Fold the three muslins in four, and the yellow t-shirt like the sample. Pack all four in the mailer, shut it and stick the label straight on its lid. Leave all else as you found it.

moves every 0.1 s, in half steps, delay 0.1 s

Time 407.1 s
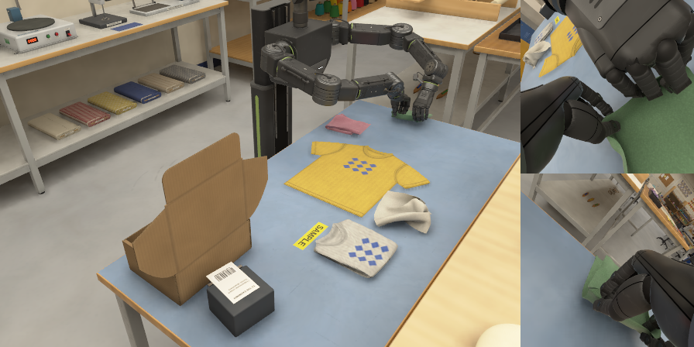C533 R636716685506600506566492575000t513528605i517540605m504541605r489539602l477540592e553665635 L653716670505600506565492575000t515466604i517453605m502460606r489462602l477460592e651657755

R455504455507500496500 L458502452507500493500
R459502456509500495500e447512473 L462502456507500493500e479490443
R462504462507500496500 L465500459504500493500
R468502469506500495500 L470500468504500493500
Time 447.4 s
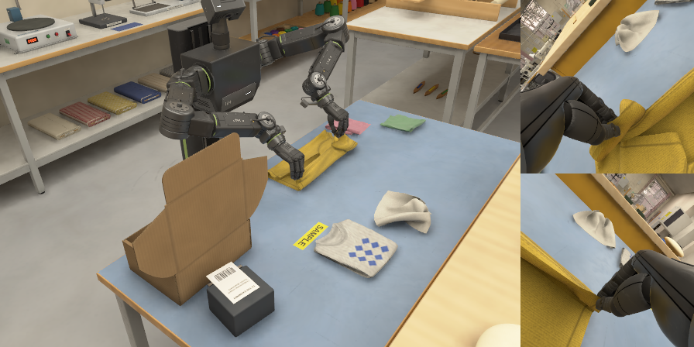C533 R524709565520596482573473437000t510532605i514542605m502541605r490538603l477540592e432651557 L563701616510599490427514566000t512470605i518459605m506459607r489462602l476460592e570632700

L493502507
hold
R500500503
hold
L500500503500498500500
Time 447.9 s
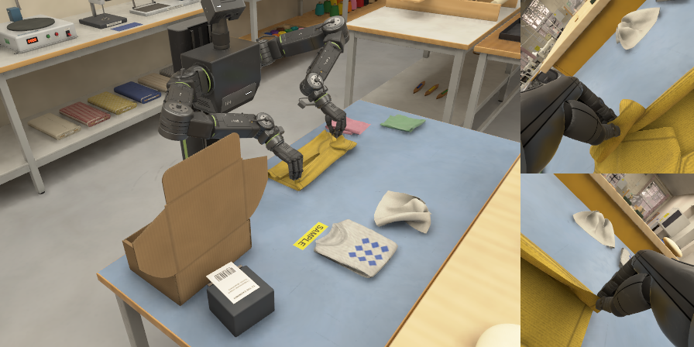C533 R523710566521596481572472437000t510532605i514542605m502541605r490538603l477540592e431652557 L562702617511599491426514566000t512470605i518459605m506459607r489462602l476460592e570632700

R496500504499500499500 L496502507500496500500
R493502507497500497500 L488506511499492499500
R490504510496500496500 L482512516499490499500
R490506512495500494500 L480518519497486497500e499504484
R488510514493500493500 L477524522497482497500e494498473
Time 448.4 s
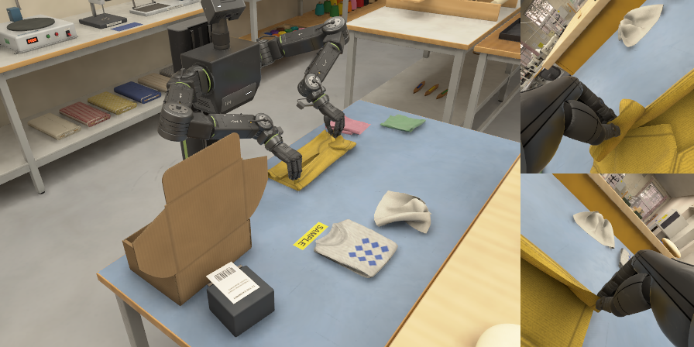C533 R522710566522595480572470437000t510532605i514542605m502541605r490538603l477540592e431652557 L560703618512599491423515562000t512470605i518459605m506459607r489462602l476460592e570633699

R485512514492500491500 L475528523497480497500e488490464
R485514514492500491500 L475530523497480497500e484486457
R485516514495500491500 L477532522496482496500e482486454
R487518512495498491500 L481532521499484496500e479486451
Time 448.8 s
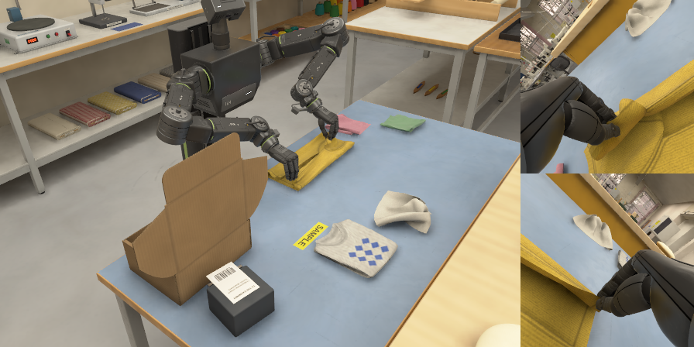C533 R520712569527593476570464439000t510532605i514542605m502541605r490538603l477540592e430655557 L556708622514599491417517553000t512470605i518459605m506459607r489462602l476460592e568632693

R490516510495498494500 L485532516499486496500e477486453
R491514508496500496500 L488526514500488497500e480492458
R496510507497500497500 L490522510499492499500e484494468
R497506506497500497500 L494512505499494499500
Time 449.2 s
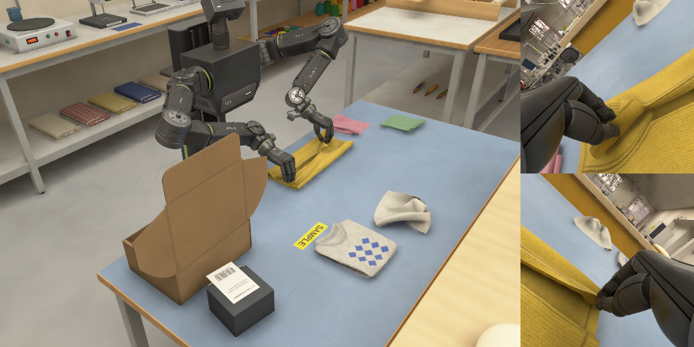C533 R519715570531591473569459440000t510532605i514542605m502541605r490538603l477540592e429658557 L554713625517598491413520545000t512470605i518459605m506459607r489462602l476460592e565630685

hold
L500500503
hold
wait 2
R496500504505500506500t504522491m502494497 L496500504503498503500t503478491i498513494e497494497
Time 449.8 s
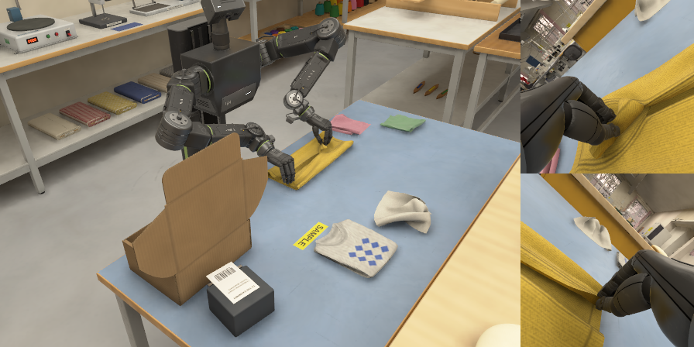C533 R518716570532591472569458441000t510532605i514542605m502541605r490538603l477540592e429659557 L553715625519598491412521542000t512470605i518459605m506459607r489462602l476460592e563629683

R493500507510500510500t504514495i503494498m501500499r499506500l498505501 L490500507503496506500t502486494i499505497m498501497r499494501l499495501e493488493
R491500508512500513500t503498498i502506500m500511500r499514501l498513501 L486500508504496507500t501501498i500489501m498489499r499488501l498486501e488484490
R493498510514500515500t502487499i502517500m500519500r500520500l500521500 L484500507504494507500t501512500i499482501m499484500r499480501l500478500e486480488
R493498510512500513500t501484500i501518500m501515500r500514500 L486500508504494507500t501516501i499482500m499482500r501482500l501482499e486482488
